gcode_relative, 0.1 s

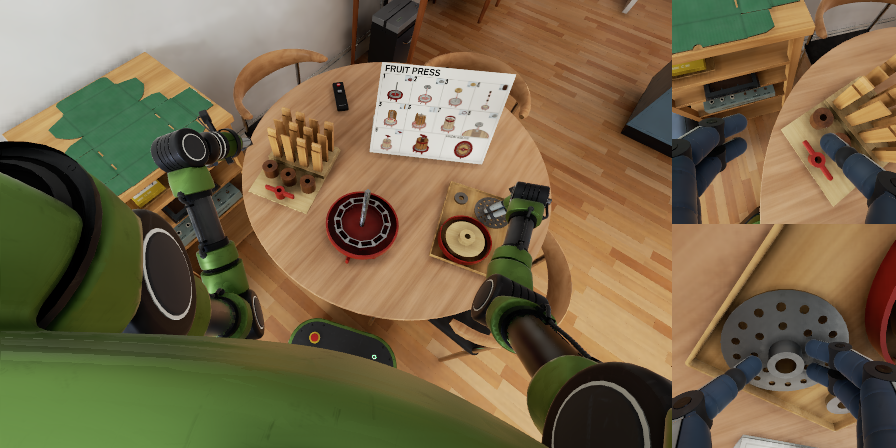R 684 -365 757, 19 16 -97, -65 76 0, 38, tips 0 -28 145, 12 27 146, -12 27 146. L 488 439 999, 40 40 -82, 70 -71 0, 65, tips 0 41 145, 12 -41 147, -12 -41 147. Base. Camera 92 18 1619, 41 12 -91, 29 -96 0

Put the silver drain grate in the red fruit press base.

T1 G91 G1 X0.0 Y0.0 Z0.0 A0.0 B0.0 C0.0 S37.3
T1 M100 (thumb) 0.0 2.1 0.0
T1 M100 (index) 0.0 -1.8 -0.1
T1 M100 (middle) 0.0 -1.7 0.0
T2 G91 G1 X0.0 Y0.0 Z0.0 A0.0 B0.0 C0.0 S65.0
